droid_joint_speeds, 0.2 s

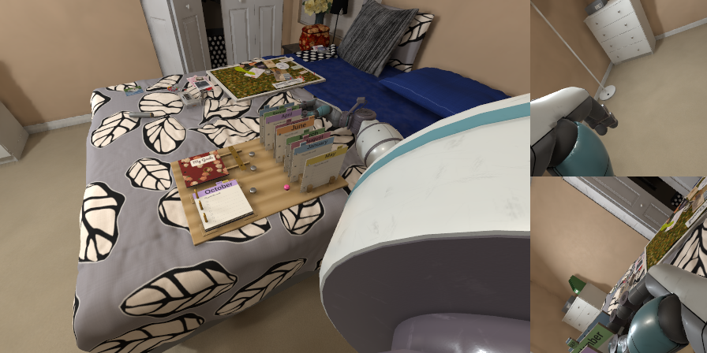R joints 22 46 50 57 127 -69 -2, 504 -861 815, 65 76 -1, 76 -65 0, 0, tips 21 50 153, 34 68 154, 9 68 154. L joints 91 44 -23 104 50 -104 27, 788 338 1074, 0 0 -100, -100 0 0, 119, tips 22 14 152, 30 -130 154, 6 -130 154. Torso joints 345. Base. Head -60 45. Camera 202 -71 1297, 35 -61 -71, -87 -50 0

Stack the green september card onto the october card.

[-0.07, 0.03, 0.06, 0.12, 0.00, 0.04, 0.12, 1.00, 0.000, 0.000, 0.000, 0.000, 0.000, 0.000, 0.000, 0.000, 0.000, 0.00, 0.00, 0.00, 0.00, 0.00, 0.00, 0.00, 0.00, 0.000, 0.000, 0.000, 0.000, 0.000, 0.000, 0.000, 0.000, 0.000, 0.000, 0.000, 0.000, 0.00, 0.00, 0.00]
